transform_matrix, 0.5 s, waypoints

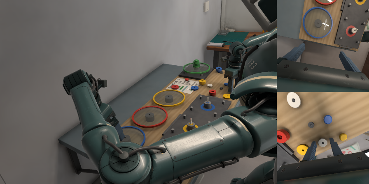R 272 -400 886, 0 -1 -100, -30 -95 1, 43. L 482 295 1032, 0 -28 -96, -100 0 0, 110. Base. Camera 17 674 1478, 56 -68 -48, -81 -58 -12
right matrix: 0.953 -0.303 -0.001 0.272 -0.303 -0.953 -0.006 -0.400 0.001 0.006 -1.000 0.886; gripper: 0.043
left matrix: 0.000 -1.000 -0.004 0.482 -0.960 0.001 -0.280 0.295 0.280 0.004 -0.960 1.032; gripper: 0.110
base: 0.000 0.000 0.000

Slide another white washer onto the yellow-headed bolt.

right matrix: 0.953 -0.303 -0.003 0.272 -0.303 -0.953 -0.004 -0.400 -0.002 0.005 -1.000 0.886; gripper: 0.000
left matrix: 0.001 -1.000 -0.005 0.482 -0.960 0.001 -0.280 0.296 0.280 0.004 -0.960 1.031
